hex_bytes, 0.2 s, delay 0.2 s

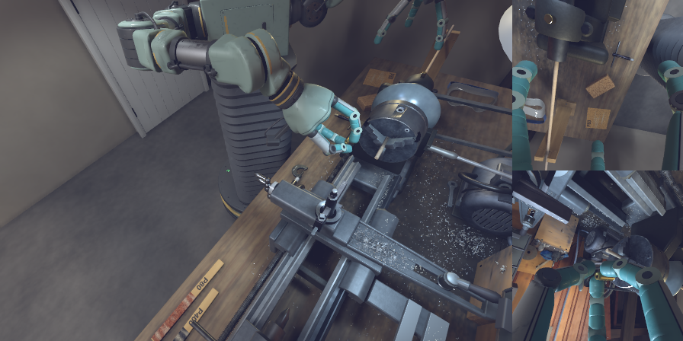R 153 356 346, 73 68 -12, 32 -17 93, 9, tips 0 -12 147, 11 6 145, -12 6 145. L 387 318 699, 0 100 0, -99 0 -15, 142, tips 0 82 147, 71 -41 147, -71 -41 147. Camera 1508, -5 78 62, 100 7 0

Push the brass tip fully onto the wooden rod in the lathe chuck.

8167B68FF7F27F7820F5C800800800800800800800800800800800800800800800000800800800800800800800800800
